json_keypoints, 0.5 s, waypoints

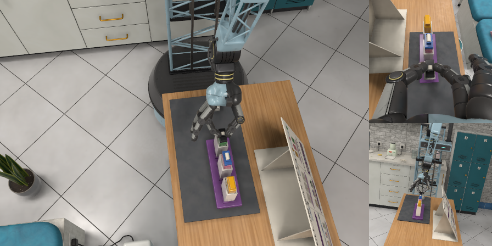R 668 -12 179, 65 -5 -76, -6 -100 1, 9, tips 0 -18 175, 30 98 174, 0 14 177, -30 98 175. Camera 1148 -178 1229, -45 3 -89, 9 100 -1
{"arm": {"points": [590.4, -6.5, 270.5, 668.9, 2.5, 179.0, 667.2, -26.6, 179.3], "thumb": [0.0, -18.5, 174.9], "index": [30.3, 98.0, 174.4], "middle": [0.0, 13.9, 177.1], "ring": [-30.3, 97.7, 174.8]}}

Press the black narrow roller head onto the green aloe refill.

{"arm": {"points": [590.8, -5.4, 262.4, 668.4, -0.7, 170.5, 667.3, -20.6, 170.6], "thumb": [0.0, -9.5, 171.9], "index": [30.3, 94.7, 175.9], "middle": [0.0, -1.6, 171.1], "ring": [-30.3, 95.7, 175.4]}}
